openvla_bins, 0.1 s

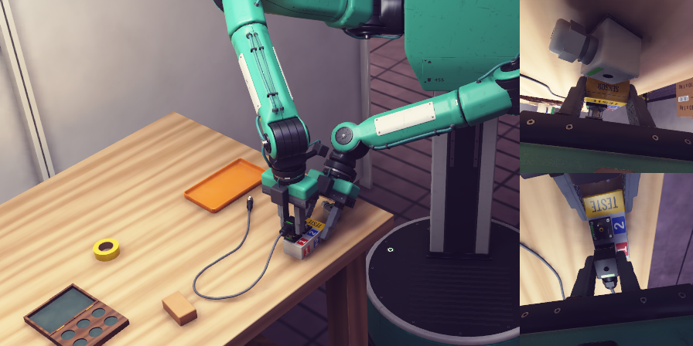R 68 107 1800, 7 84 54, 78 29 -55, 27. L 117 122 1862, -38 92 -5, 78 29 -55, 49. Camera 1175, -9 -82 -56

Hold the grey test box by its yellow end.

128 128 128 128 128 128 0 128 128 128 128 128 128 92
